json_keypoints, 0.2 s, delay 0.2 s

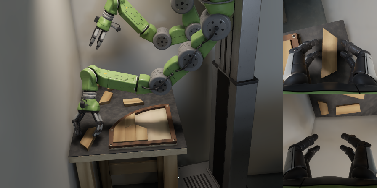R 524 -321 279, 51 -9 -85, 19 98 0, 60, tips 18 -38 147, 18 38 147, -18 38 147, -18 -38 147. L 641 150 44, 23 48 -85, 90 -43 0, 60, tips 19 38 147, 18 -38 147, -18 -38 147, -18 38 147. Base. Camera 636 1415 910, -17 -86 -49, -97 23 -6
{"right": {"points": [462.5, -310.0, 381.1, 516.6, -360.7, 278.5, 531.6, -281.7, 278.8], "thumb": [18.4, -38.5, 146.7], "index": [18.4, 37.9, 146.7], "middle": [-18.4, 37.9, 146.7], "ring": [-18.4, -37.9, 146.7]}, "left": {"points": [613.4, 91.8, 145.4, 676.6, 132.3, 43.6, 604.5, 166.7, 43.9], "thumb": [18.8, 37.8, 147.0], "index": [18.4, -38.1, 146.8], "middle": [-18.4, -37.9, 146.6], "ring": [-18.4, 38.2, 146.9]}, "base": [0.0, 0.0, 0.000]}

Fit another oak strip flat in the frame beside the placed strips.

{"right": {"points": [461.8, -309.8, 381.4, 515.9, -360.7, 278.9, 531.0, -281.5, 279.2], "thumb": [18.4, -38.4, 146.7], "index": [18.4, 37.8, 146.8], "middle": [-18.4, 37.8, 146.8], "ring": [-18.4, -37.8, 146.8]}, "left": {"points": [611.3, 91.9, 129.0, 662.9, 138.3, 27.7, 615.8, 160.8, 27.4], "thumb": [18.8, 25.2, 146.6], "index": [18.4, -24.8, 146.8], "middle": [-18.4, -24.7, 146.6], "ring": [-18.4, 25.0, 146.9]}, "base": [0.1, 0.0, 0.000]}
